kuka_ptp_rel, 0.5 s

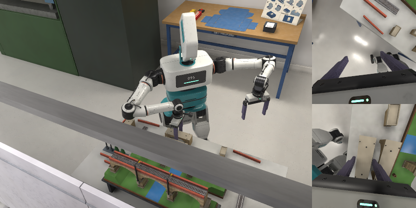R joints 83 43 -96 134 -102 86 41, 299 -138 70, 1 0 -100, 78 -63 0, 68. L joints 107 65 -94 108 101 -99 44, 420 320 222, 0 0 -100, 0 -100 0, 128. Torso joints 360. Base. Camera 1553 -479 1444, -75 12 -64, 23 97 -8

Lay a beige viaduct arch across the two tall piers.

R: PTP_REL {A1 0.80, A2 0.05, A3 0.84, A4 0.30, A5 1.38, A6 0.62, A7 0.09}
R: GRIP(47.5)
